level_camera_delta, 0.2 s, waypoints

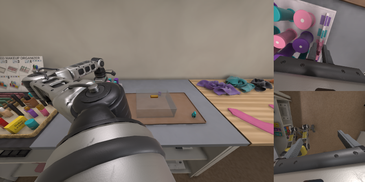R 361 49 -401, 0 100 0, 32 0 -95, 110. L -238 390 548, 0 100 0, 1 0 -100, 18. Base. Head 71 36. Camera 1273, 0 58 81, 100 0 0

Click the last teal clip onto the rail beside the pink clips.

R500500500 L501483499500499500500 B500500500
